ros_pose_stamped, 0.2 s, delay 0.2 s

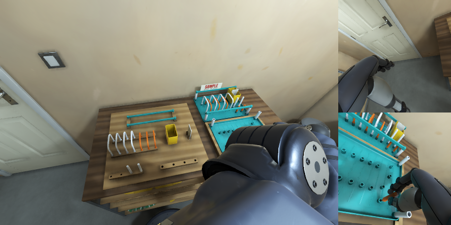R 40 -723 113, -1 0 -100, 71 -70 -1, 3, tips 14 38 125, 24 56 126, 7 56 126, -9 39 63, -21 39 57. L 392 317 430, 0 0 -100, -100 0 0, 96, tips 15 12 123, 21 -106 124, 4 -106 125, -13 -107 122, -28 -104 102. Base. Head -41 49. Camera 109 -52 758, 50 -44 -75, -66 -75 0
right_pose: {position: {x: 0.0397, y: -0.7234, z: 0.1131}, orientation: {x: -0.923, y: -0.384, z: 0.002, w: 0.003}}
right_gripper: {position: 0.0029}
right_thumb: {thumb_x: 0.0143, thumb_y: 0.0379, thumb_z: 0.1249}
right_index: {index_x: 0.0242, index_y: 0.0555, index_z: 0.1260}
right_middle: {middle_x: 0.0065, middle_y: 0.0561, middle_z: 0.1256}
right_ring: {ring_x: -0.0094, ring_y: 0.0389, ring_z: 0.0633}
right_little: {little_x: -0.0209, little_y: 0.0393, little_z: 0.0567}
left_pose: {position: {x: 0.3921, y: 0.3171, z: 0.4296}, orientation: {x: 0.707, y: -0.707, z: 0.000, w: 0.000}}
left_gripper: {position: 0.0960}
left_thumb: {thumb_x: 0.0150, thumb_y: 0.0120, thumb_z: 0.1231}
left_index: {index_x: 0.0211, index_y: -0.1057, index_z: 0.1242}
left_middle: {middle_x: 0.0040, middle_y: -0.1062, middle_z: 0.1253}
left_ring: {ring_x: -0.0126, ring_y: -0.1069, ring_z: 0.1216}
left_little: {little_x: -0.0282, little_y: -0.1044, little_z: 0.1022}
base: {forward: 0.0000, left: 0.0000, turn_left: 0.000}
head: {pan: -0.722, tilt: 0.850}

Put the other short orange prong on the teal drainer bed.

right_pose: {position: {x: 0.0386, y: -0.7201, z: 0.1090}, orientation: {x: -0.924, y: -0.380, z: -0.013, w: -0.029}}
right_gripper: {position: 0.0000}
right_thumb: {thumb_x: 0.0156, thumb_y: 0.0415, thumb_z: 0.1238}
right_index: {index_x: 0.0236, index_y: 0.0534, index_z: 0.1253}
right_middle: {middle_x: 0.0064, middle_y: 0.0545, middle_z: 0.1249}
right_ring: {ring_x: -0.0095, ring_y: 0.0394, ring_z: 0.0632}
right_little: {little_x: -0.0206, little_y: 0.0393, little_z: 0.0566}
left_pose: {position: {x: 0.3922, y: 0.3174, z: 0.4295}, orientation: {x: 0.707, y: -0.707, z: 0.000, w: 0.000}}
base: {forward: 0.0000, left: -0.0001, turn_left: 0.000}
